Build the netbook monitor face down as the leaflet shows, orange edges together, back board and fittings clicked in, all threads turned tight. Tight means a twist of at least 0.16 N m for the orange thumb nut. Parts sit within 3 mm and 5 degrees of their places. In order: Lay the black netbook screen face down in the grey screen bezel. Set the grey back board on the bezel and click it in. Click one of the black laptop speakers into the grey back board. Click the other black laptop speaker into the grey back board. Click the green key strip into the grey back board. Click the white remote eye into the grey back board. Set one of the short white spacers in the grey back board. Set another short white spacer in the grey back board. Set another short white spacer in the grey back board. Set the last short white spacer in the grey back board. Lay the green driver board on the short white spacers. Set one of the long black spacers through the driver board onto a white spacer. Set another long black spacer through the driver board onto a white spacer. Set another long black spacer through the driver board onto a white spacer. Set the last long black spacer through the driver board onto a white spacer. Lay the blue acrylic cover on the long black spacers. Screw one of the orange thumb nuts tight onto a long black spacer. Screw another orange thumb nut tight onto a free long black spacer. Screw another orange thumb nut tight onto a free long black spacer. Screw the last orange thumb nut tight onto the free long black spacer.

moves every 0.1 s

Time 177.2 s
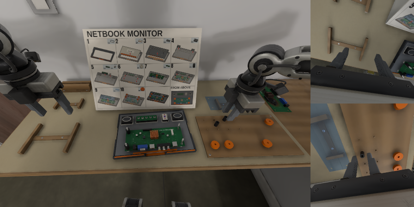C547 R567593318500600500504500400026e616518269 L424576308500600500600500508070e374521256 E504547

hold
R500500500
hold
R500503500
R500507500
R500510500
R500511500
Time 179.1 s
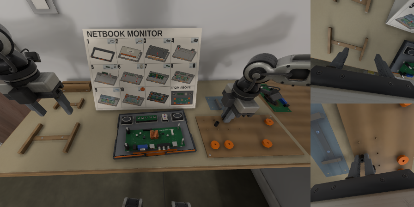C547 R567598318500600500503500400012e616520270 L424576308500600500600500508070e374521256 E504547

hold
R500497500
R499493500
R495487499
R488482497500499500500
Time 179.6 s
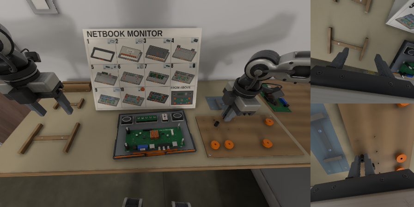C547 R566595318500600500503500400012e616519270 L424576308500600500600500508070e374521256 E504547

R476481494e491486508
R466483491500499500500
R458485488500498500500
R453486487
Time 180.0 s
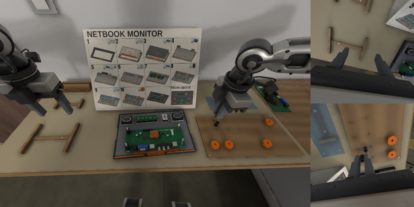C547 R553588314500600500505500400012e610514275 L424576308500600500600500508070e374521256 E504547

R451486487500499500500
R451487487500498500500
R452488488e467488522
R455490488499498501500e467488519
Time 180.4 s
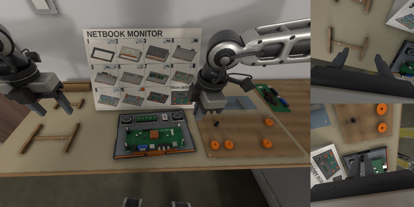C547 R532582309501600500507500400012e597509285 L424576308500600500600500508070e374521256 E504547

R464494490
R475500493
R487504497
R495505499
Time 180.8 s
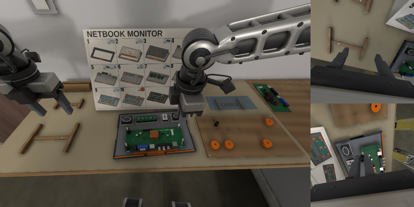C547 R520581306500600500508500400012e588507290 L424576308500600500600500508070e374521256 E504547

R499503500
hold
hold
R501503500501500499500
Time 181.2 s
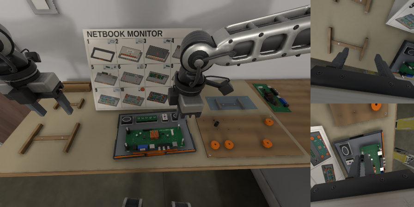C547 R520582306500600500508500400012e587507290 L424576308500600500600500508070e374521256 E504547

R501506500
R500508500
R500509500500500499500
R500511500
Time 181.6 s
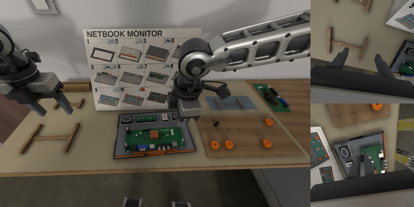C547 R520586306502600500508500400012e587509291 L424576308500600500600500508070e374521256 E504547

R500514500
R500516500
R500517500
R500513500
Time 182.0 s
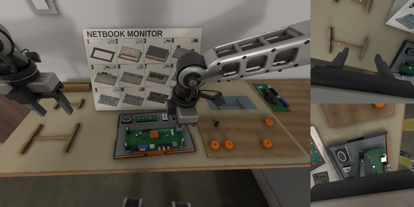C547 R520593306502600500508500400012e586512293 L424576308500600500600500508070e374521256 E504547

R500507500
hold
hold
hold
R500500500500500500510
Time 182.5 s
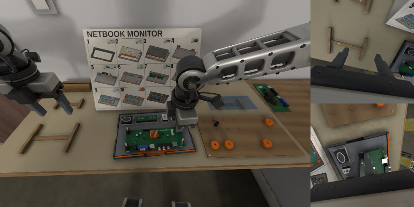C547 R520594305502600500508500400012e585513293 L424576308500600500600500508070e374521256 E504547

hold
hold
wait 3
R500497500
R501492500500500500497
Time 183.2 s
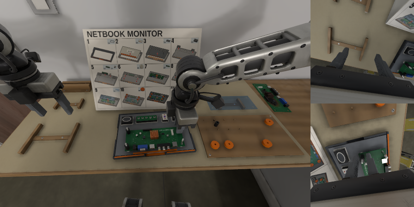C547 R520593305502600500508500400022e585513293 L424576308500600500600500508070e374521256 E504547

R504486501500502500500
R508483501500507500500
R519485504500516500500
R530490505500526501505e525492483
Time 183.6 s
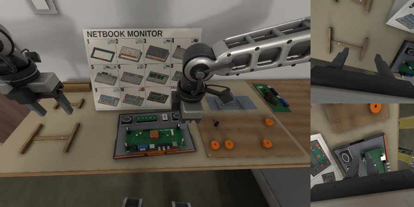C547 R524587306502600500496500400019e590510290 L424576308500600500600500508070e374521256 E504547

R540495507500534501500
R545499508500539500507
R548501509500541500500
R547501509500540500500
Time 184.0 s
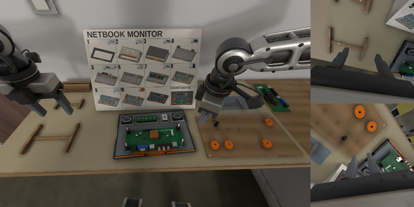C547 R543586310500600500444500417026e605510279 L424577308500600500600500508070e374521256 E504547

R540504507500534500500
R530508506500526500500e515504484
R518513504500515500500e508504492
R508514502500507500500
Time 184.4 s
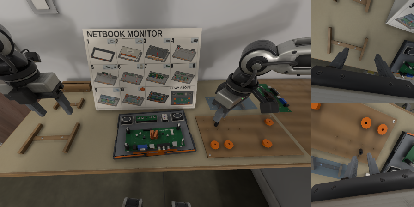C547 R556589312500600500416500446026e612512272 L424576308500600500600500508070e374521256 E504547

R503512500
R500508500
R500504500
hold
